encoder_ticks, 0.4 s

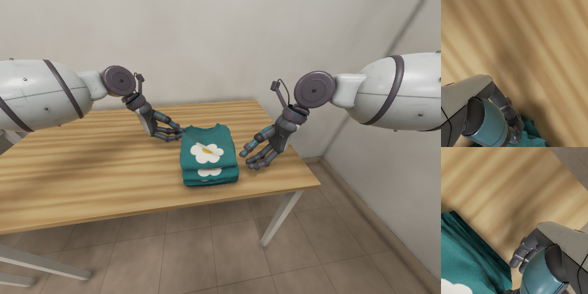R joints 143 68 -109 125 110 -69 133, 575 -164 896, -14 85 -51, 8 -50 -86, 40, tips 21 28 153, 30 88 155, 6 88 155. L joints 131 46 -97 97 111 -68 134, 772 65 888, -4 -88 -47, -2 -47 88, 0, tips 19 -52 154, 32 -65 155, 3 -62 155. Torso joints 291. Base. Head -10 42. Camera 257 -14 1247, 73 -13 -67, -17 -98 0
3675,2822,813,3475,3301,1267,3560,40,21,28,153,30,88,155,6,88,155,3533,2568,944,3157,3307,1278,3578,0,19,-52,154,32,-65,155,3,-62,155,291,0,0,2048,1934,2526

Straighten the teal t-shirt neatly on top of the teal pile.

3676,2821,813,3475,3301,1267,3561,40,21,28,153,30,87,155,6,88,155,3531,2572,945,3155,3307,1276,3573,0,22,-53,152,29,-64,154,6,-64,154,291,0,0,2048,1934,2526
